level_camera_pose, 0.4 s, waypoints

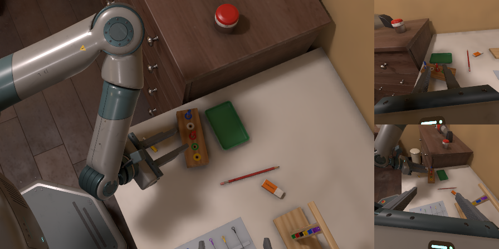R 174 1057 61, -4 65 76, 100 1 5, 128. L 59 1216 337, 70 50 51, 59 0 -81, 40. Camera 1323, 7 95 30, 100 -7 0
R544764265496565576600501505128 L515804334570550551559500419040

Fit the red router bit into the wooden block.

R544764265496565576600500505128 L514802334569550552560500420040
